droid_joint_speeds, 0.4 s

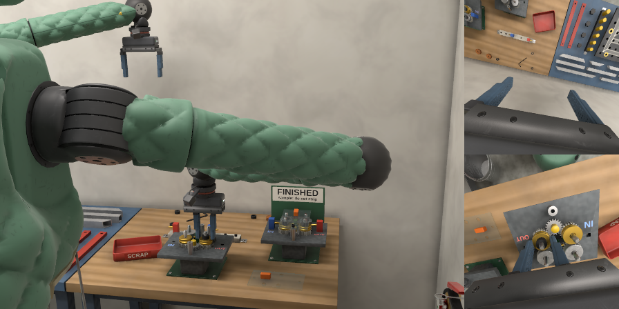R joints 63 63 -85 125 69 -81 63, 588 -294 111, 0 0 -100, 1 100 0, 33. L joints 102 18 -85 73 -82 101 -124, 900 -17 539, 0 0 -100, 0 100 0, 110. Torso joints 838. Base. Camera -766 -657 718, 95 19 -26, 19 -98 -3

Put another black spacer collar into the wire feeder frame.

[0.16, -0.17, 0.03, -0.13, 0.14, -0.12, 0.01, 0.70, 0.00, 0.00, 0.00, -0.01, 0.00, 0.00, -0.01, 0.00, -0.001, 0.000, 0.000, 0.000]
